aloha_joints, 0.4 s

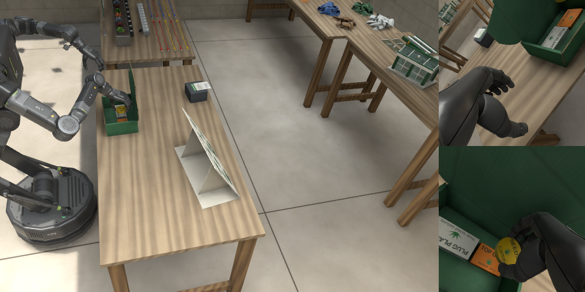R joints 50 22 -63 99 21 -85 61, 505 -55 126, 0 0 -100, 100 1 0, 47, tips 15 14 124, 21 76 125, 4 77 125, -13 71 122, -28 73 109. L joints 14 69 -23 124 58 -60 17, 391 288 167, 0 0 -100, -90 43 0, 69, tips 15 -4 124, 21 -88 125, 4 -88 126, -13 -89 121, -27 -87 110. Torso joints 376. Base. Camera 454 -1591 1324, 28 66 -70, 95 -30 9
[0.247, 1.199, -0.393, 2.172, 1.021, -1.043, 0.298, 0.72, 0.015, -0.004, 0.124, 0.021, -0.088, 0.125, 0.004, -0.088, 0.126, -0.013, -0.089, 0.121, -0.027, -0.087, 0.110, 0.868, 0.389, -1.093, 1.733, 0.372, -1.485, 1.061, 0.49, 0.015, 0.014, 0.124, 0.021, 0.076, 0.125, 0.004, 0.077, 0.125, -0.013, 0.071, 0.122, -0.028, 0.073, 0.109, 0.376, 0.000, 0.000, 0.000]

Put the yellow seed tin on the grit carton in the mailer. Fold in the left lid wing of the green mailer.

[0.247, 1.198, -0.394, 2.172, 1.020, -1.043, 0.299, 0.73, 0.015, -0.004, 0.124, 0.021, -0.089, 0.125, 0.004, -0.089, 0.126, -0.013, -0.090, 0.122, -0.028, -0.091, 0.108, 0.796, 0.385, -1.122, 1.659, 0.300, -1.381, 1.080, 0.34, 0.015, 0.023, 0.123, 0.021, 0.071, 0.125, 0.005, 0.073, 0.125, -0.013, 0.072, 0.122, -0.028, 0.074, 0.109, 0.376, 0.000, 0.000, 0.000]
